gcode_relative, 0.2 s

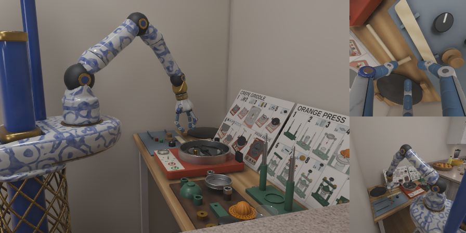R 592 -22 83, 19 -12 -97, -9 99 -14, 46, tips 0 -31 147, 27 15 147, -27 16 147. Base. Camera -349 -1110 462, 60 77 -22, 79 -62 0

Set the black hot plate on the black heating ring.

G91 G1 X20.3 Y42.2 Z-5.6 A-4.8 B0.8 C18.3 S46.2
